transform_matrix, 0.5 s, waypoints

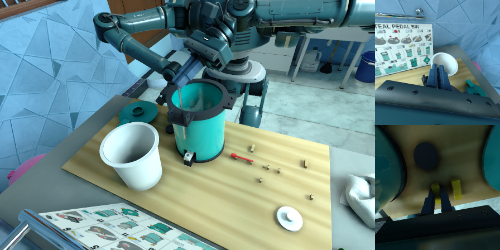R 333 -130 25, 0 0 -100, -4 -100 0, 15. L 528 8 339, 75 -45 -49, -51 -86 1, 5. Base. Camera 874 213 583, -62 -36 -70, -42 90 -9
right matrix: 0.999 -0.041 -0.001 0.333 -0.041 -0.999 -0.002 -0.130 -0.001 0.002 -1.000 0.025; gripper: 0.015
left matrix: 0.430 -0.507 0.747 0.528 -0.240 -0.862 -0.447 0.008 0.871 0.013 -0.492 0.339; gripper: 0.005
base: 0.000 0.000 0.000

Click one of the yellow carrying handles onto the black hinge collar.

right matrix: 0.999 -0.042 0.000 0.333 -0.042 -0.999 -0.002 -0.130 0.000 0.002 -1.000 0.025; gripper: 0.000
left matrix: 0.431 -0.507 0.746 0.527 -0.240 -0.862 -0.447 0.008 0.870 0.014 -0.493 0.287; gripper: 0.000
